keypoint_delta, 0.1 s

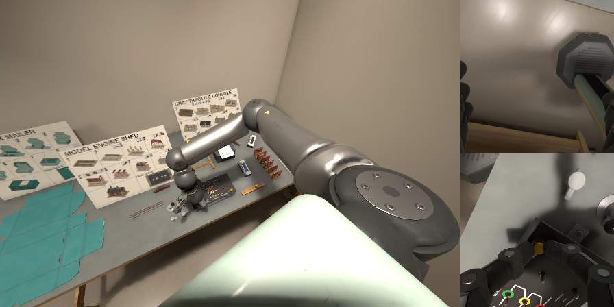R -151 683 289, 1 100 1, -89 0 45, 8, tips 0 -12 144, 23 90 139, 0 14 146, -23 86 141. L -547 358 -134, 0 100 0, 82 0 57, 126, tips 0 76 145, 23 -74 147, 0 -74 147, -23 -74 147. Base. Head -34 49. Camera 741, 0 75 66, 100 0 0

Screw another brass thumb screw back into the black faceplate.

R500501500492499503507499495t500505498i500498501m500493498r500501500 L500500500500500500500499500
